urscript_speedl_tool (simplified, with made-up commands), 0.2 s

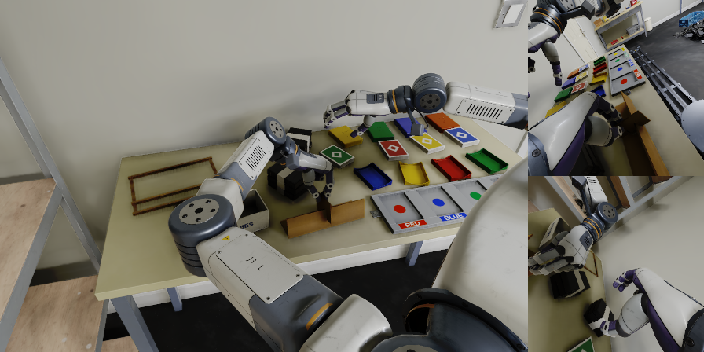R 188 493 801, -43 83 36, -89 -46 -1, 68, tips 15 5 124, 24 88 125, 7 88 125, -10 40 66, -21 39 59. L 123 603 656, 17 97 -16, -93 10 -35, 0, tips 16 -40 124, 24 -52 125, 7 -53 125, -10 -43 56, -22 -42 51. Base. Camera 671, -2 63 78, 100 3 0

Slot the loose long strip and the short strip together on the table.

right: speedl(in_tool([0.000, 0.000, 0.000, 0.00, 0.00, 0.00]), a=5)
right: rq_move(75)
right: set_thumb([0.000, 0.000, 0.000])
right: set_index([0.000, 0.000, 0.000])
right: set_middle([0.000, 0.000, 0.000])
right: set_ring([0.000, 0.000, 0.000])
right: set_little([0.000, 0.000, 0.000])
left: speedl(in_tool([-0.029, 0.001, 0.012, 0.00, 0.41, -0.04]), a=5)
left: rq_move(255)
left: set_thumb([0.000, 0.000, 0.000])
left: set_index([0.000, 0.000, 0.000])
left: set_middle([0.000, 0.000, 0.000])
left: set_ring([0.000, 0.000, 0.000])
left: set_little([0.000, 0.000, 0.000])
set_base([0.000, 0.000, 0.00])
